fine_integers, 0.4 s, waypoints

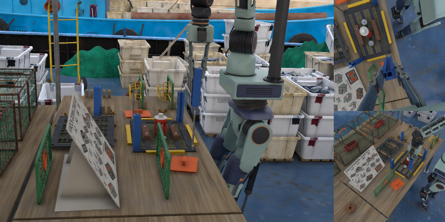R 286 273 333, 0 0 -100, -100 0 0, 29. Base. Camera 605 1835 681, -12 -94 -31, -99 12 4
28644,27269,33297,-22226,22177,48,2909,0,0,0

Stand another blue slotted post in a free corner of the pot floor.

28605,27301,33319,-22229,22180,35,36,101,-813,35
